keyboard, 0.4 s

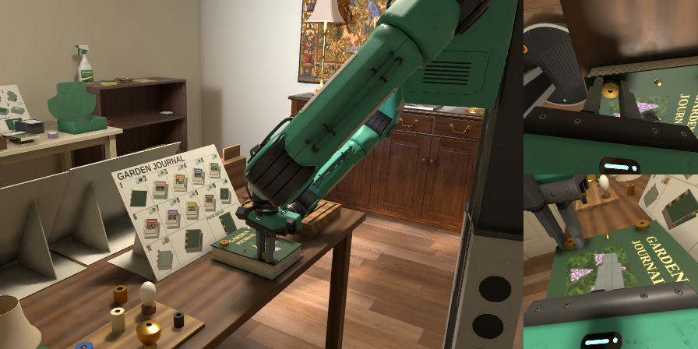R 16 552 1204, -62 31 -72, -76 1 65, 0. L 25 551 1105, 1 100 0, -64 1 77, 24. Base. Camera 612, 1 29 96, 100 -3 0

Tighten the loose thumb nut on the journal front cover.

L> e48 x8
